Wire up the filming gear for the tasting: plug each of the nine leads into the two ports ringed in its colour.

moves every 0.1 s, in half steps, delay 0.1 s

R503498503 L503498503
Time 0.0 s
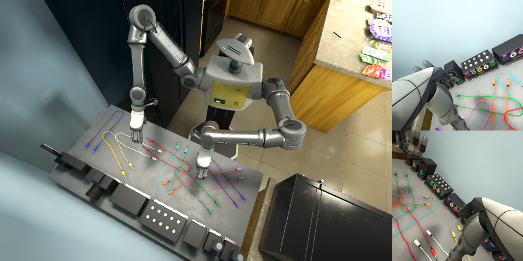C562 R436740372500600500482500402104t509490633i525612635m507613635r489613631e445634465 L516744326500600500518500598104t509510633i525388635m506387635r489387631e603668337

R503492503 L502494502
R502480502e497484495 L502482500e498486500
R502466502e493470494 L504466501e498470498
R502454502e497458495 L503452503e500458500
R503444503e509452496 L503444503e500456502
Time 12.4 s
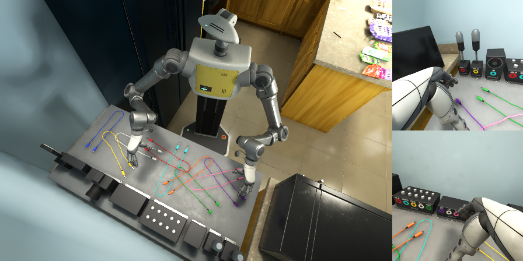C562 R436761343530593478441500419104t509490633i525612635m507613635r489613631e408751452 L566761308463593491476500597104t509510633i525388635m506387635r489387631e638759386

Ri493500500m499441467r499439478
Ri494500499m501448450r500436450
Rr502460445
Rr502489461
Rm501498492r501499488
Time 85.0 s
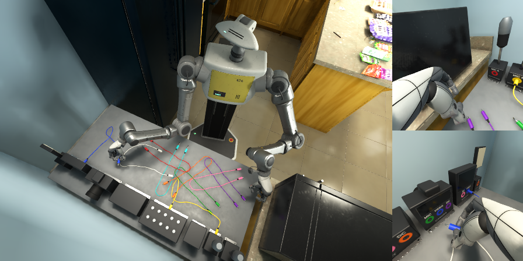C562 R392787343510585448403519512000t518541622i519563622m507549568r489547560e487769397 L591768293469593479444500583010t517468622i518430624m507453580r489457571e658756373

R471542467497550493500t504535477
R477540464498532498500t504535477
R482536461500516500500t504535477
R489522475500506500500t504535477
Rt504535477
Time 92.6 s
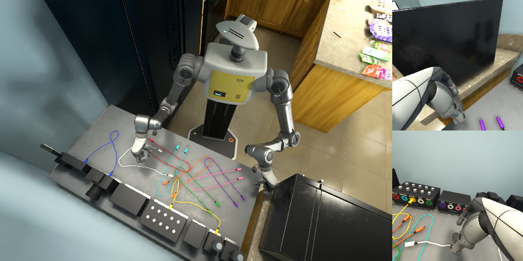C562 R438772345533592479446500416010t517532622i518570623m507547580r489544571e459774447 L603767301478592468417500556010t517468622i518430624m507453580r489457571e651764381

R500506508498470498500 L525502518500470498500e352572557
R498506508498472500500 L528506523501470496500e382546543
R500508510498466500500 L531502525501468496500e407528532
R501510513498450498500 L540500531500464498500e409520531
R501512515499436496500 L539502529500466498500e424512526
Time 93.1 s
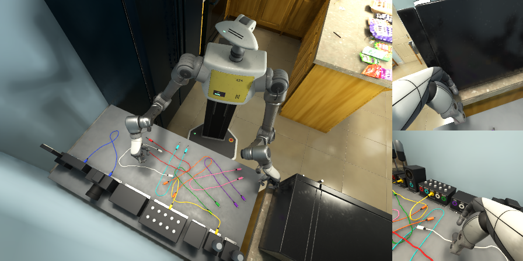C562 R438775348539592490477500403010t517532622i518570623m507547580r489544571e448768451 L611767306488593464405499530010t517468622i518430624m507453580r489457571e620777394

R501512515499432496500 L521502517500480498500e461506512
R501512513501430496500
R503510513500430498500e450462456 L508500502i499498500
R505508513500432498500
R507510514501432496500e454458447 Li499497501
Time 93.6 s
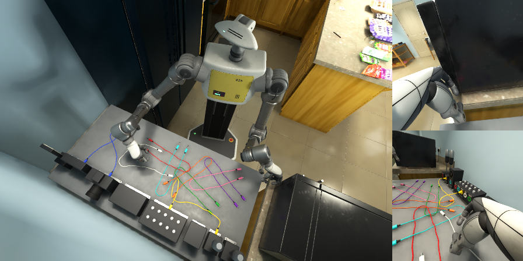C562 R438778352540590514534499406010t517532622i518570623m507547580r489544571e436759446 L614768309493593463402500518009t517468622i519432623m507453580r489457571e615778395

R505510513500430498500e439438452
R503510513502430498500e433422450
R505510515502432498500e441418444 Li499497500
R505512515502432498500e456424439
R505512513502432500500e468432431
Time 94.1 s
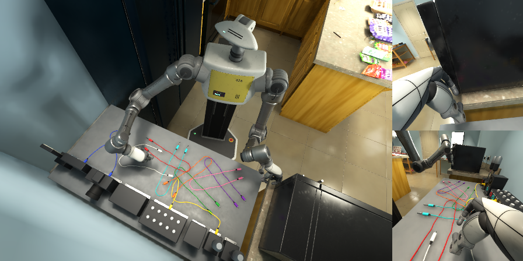C562 R438782356525589537585499447010t517532622i518570623m507547580r489544571e420742433 L614768309494593463402501518009t517468622i518432624m507453580r489457571e615778395

R507512514502432500500e479440430 Li499496500
R507514516502432500500e487446428
R507514516502432500500e495452431 Li499496501
R507514516502432502500e500458434
R507516516502432502500e505460440 Li499495501
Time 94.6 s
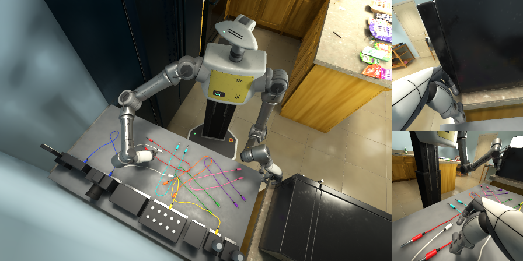C562 R438787361497588547600498509010t517532622i518570623m507547580r489544571e415726416 L614768309494593463402501518009t517468622i518432623m507453580r489457571e615778395

R509518516502432502500e507460442
R508518518502434502500e508464446
R506518518502440502500e508468455
R505518515502450502500e509470461
R505514513502464502500e509478469
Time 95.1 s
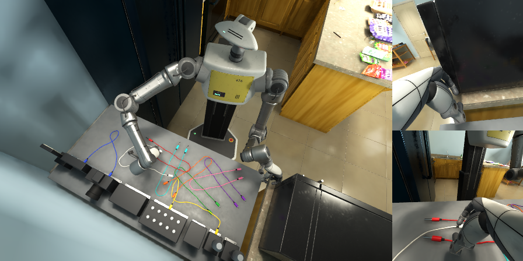C562 R438793365466587535572499570010t517532622i518570623m507547580r489544571e416714400 L614768309494593463402501518010t517468622i518431624m507453580r489457571e615778395

R505504507500482502500e506490483
R503498503
R503498503500500500500
Li499496500
R497504505e500498498
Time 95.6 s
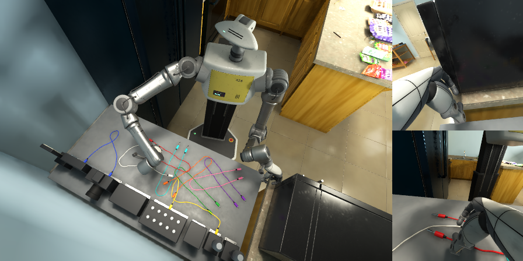C562 R438795366461587531562500578010t517532622i518570623m507547580r489544571e416712398 L614768309494593463402501518010t517468622i518431624m507453580r489457571e615777395

R477520520500502500500e496490501
R465534529500504500500e494496507
R465534527
R474530523500502502500
R486528515500502502500
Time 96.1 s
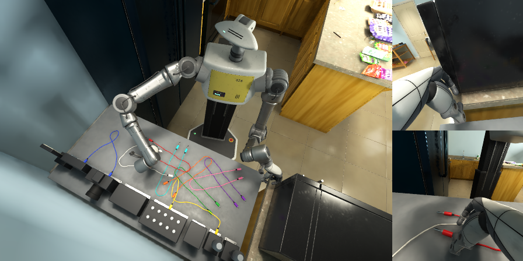C562 R432801371462587532564499577010t517532622i518570623m507547580r489544571e415712400 L614768309494593463402501518010t517468622i518431623m507453580r489457571e615778395

R496524507
R500520502
R502514502
R503506503
hold
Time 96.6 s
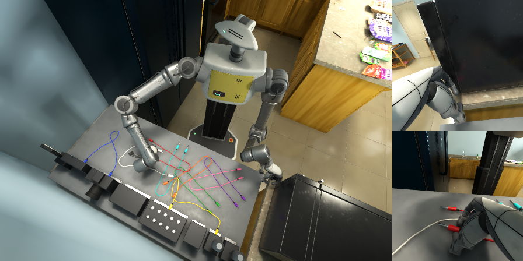C562 R429808373462587533564499576010t517532622i518570623m507547580r489544571e416715401 L614768309494593463402501518010t517468622i518431623m507453580r489457571e615777395

Li499495501
Rt500499501
Rt500501501i500498501
Rt500504501i500496501
R504500501502500502500
R502500500t501505500i501495500
Rt501505500i501495500 Li499496500
Rt501505500i501495500
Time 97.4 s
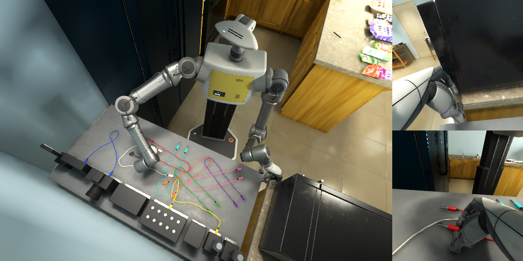C562 R429808372461586533564499577003t517537622i519565624m507547580r489544571e416716401 L614768309494593463402501518010t517468622i518430624m507453580r489457571e615778395

Rt500504499i500496498
Rt502519491i503481488m500500497r500500498
Rt504533481i507469476r500500497
Rt505538477i507466472m500500496r500500497
Rt504533482i503471479m500500497r500500497
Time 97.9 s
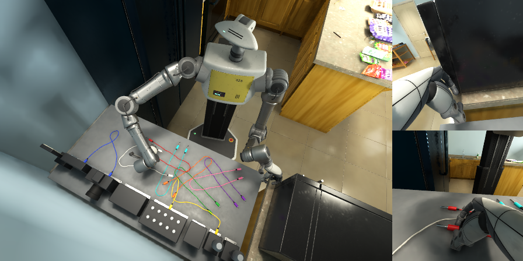C562 R429808372461586533564499577000t518540621i521562622m507547578r489544569e416716401 L614768309494593463402501518010t517468622i518431624m507453580r489457571e615778395

Rt503528486i504475484m500500497r500500497
Rt503522490i504479489m500500497r500500497
Rt502518493i503484492m500500497r500501497
Rt502520491i503482490m500500497r500501497
R504484501t503525488i505477486m500500497r500501497
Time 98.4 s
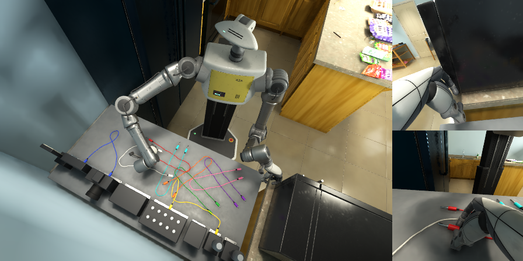C562 R429808373461586533564499577000t518540622i519562622m507547573r489544564e416716401 L614768309494593463402501518010t517468622i518431624m507453580r489457571e615778395

R506462501498502500500t504529485i506474483m500500497r500501497
R515440497496504499500t503527487i504476485m500500497
R528426492498508500500t503522490i504481489m500500497r500501498
R546412477497514503500t502523489i504479488m500501498r500501498
R561402458493520505500t503527486i505476485r500501499e499456477
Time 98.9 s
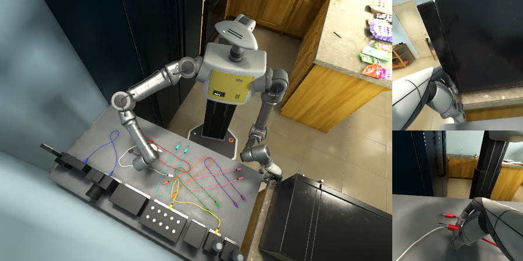C562 R433795371463587533568501574000t518540622i519562622m507547568r489546560e412707402 L614768309494593463402501518010t517468622i518431624m507453580r489457571e615778395

R562402434490522506500t504531483i506473481m500501500e509456461
R553410411490526506500t505534480i507470478m500501500e520464449
R546416395490528506500t505537476i508467474
R545422389488528506500t505538476
R549426392488528506500t505538476i508465473
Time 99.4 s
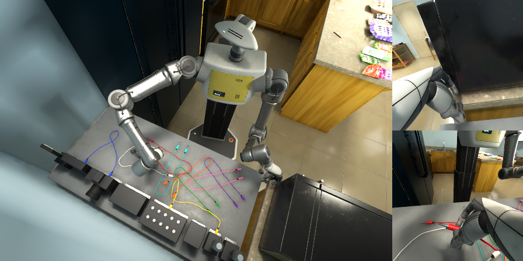C562 R446772351465588533581511558000t518541622i519562622m507549568r489546560e416698392 L614768309494593463402501518010t517468622i518431624m507453580r489457571e615778395

R554428395487530505500t505538476
R563426399484530507500t505537476
R570424405484532507500t505537476i508464472e546464443
R574418414482532506500t505536476
R576412425480532506500t505536476
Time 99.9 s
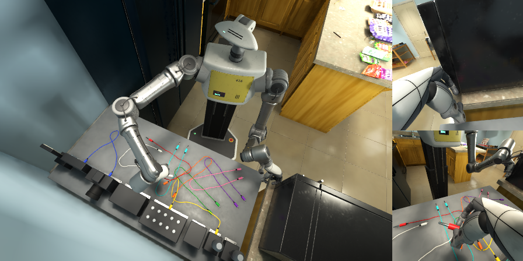C562 R461753322469590532593521531000t518542622i519564623m507549567r489546560e427691376 L614768309494593463402501518010t517468622i518431624m507453580r489457571e615778395

R578402435478534507500t505536476
R575392447476534507500t505536476
R568384462472534506500t505536476
R555376473470534508500t505536476e501430504
R540366484468534507500t505536476e492426517
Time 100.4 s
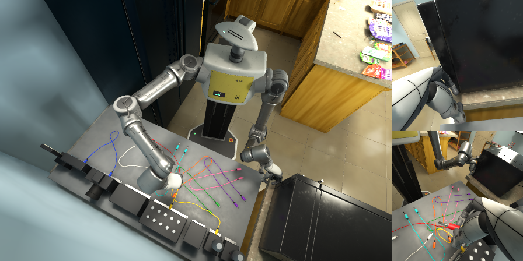C562 R481722303472594521595531491000t518542622i519564623m507549567r489546560e433672369 L614768309494593463402501518010t517468622i518431624m507453580r489457571e615778395

R526360494464532506500t505536476e486426526
R512360501464532504500t505536476e485430531
R505360505465532502500t505536476e483436537
R500360510463530502500t505536476e485440538
R498360518463528502500t505536476e484442544
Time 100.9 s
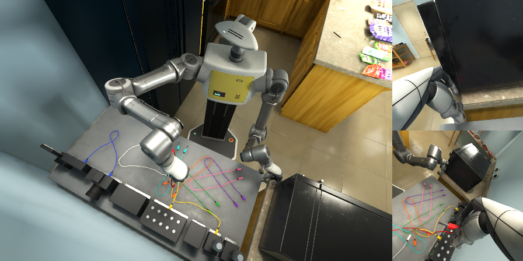C562 R485688301470595501586527456000t518542622i519564623m507549567r489546560e429656377 L614768309494593463402501518010t517468622i518431624m507453580r489457571e615778395

R499362531463526500500t505536476
R501366543464524498500t505536475
R503372560464524494500t505536475
R505382577467522493500t505536475
R509390588469520493500t505536476
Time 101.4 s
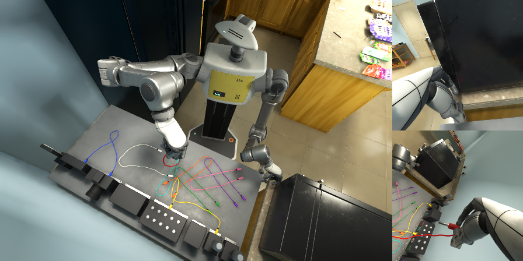C562 R484651309468592475571506430000t518543622i519564622m507549567r489546560e424642391 L614768309494593463402501518010t517468622i518431624m507453580r489457571e615778396

R511394597471520492500t505535476e486460564
R513398599474518490500t505535476e490462563
R514400602474516488500t505535476e494466556
R514394593474514488500t505535476e500466547
R512388585474514490500t505535476
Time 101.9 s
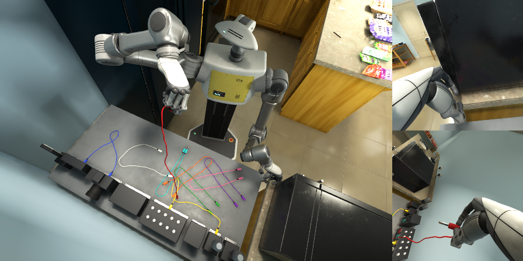C562 R487619337470584454555475420000t518543622i519565622m507549567r489546560e421629411 L614768309494593463402501518010t517468622i518431624m507453580r489457571e615778395

R512380566475512490500t505535476
R509372543477510493500t504535476
R507378522479508493500t504535476
R506392510481508494500t504535476
R506428501488504497500t504535476e524474495
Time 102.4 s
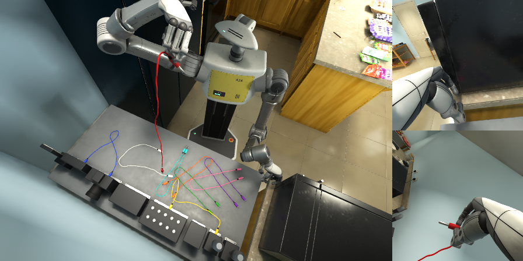C562 R488589349472575440545455423000t518543622i519565622m507549567r489546560e427620413 L614768309494593463402501518010t517468622i518431624m507453580r489457571e615778395

R506470499t504535476
Rt504535476
Rt504535476i508463473
R504500501498502500500t503531480i507466478m500500499r500501500
Rt502526484i506470482m500501498r500501498 Li499497501
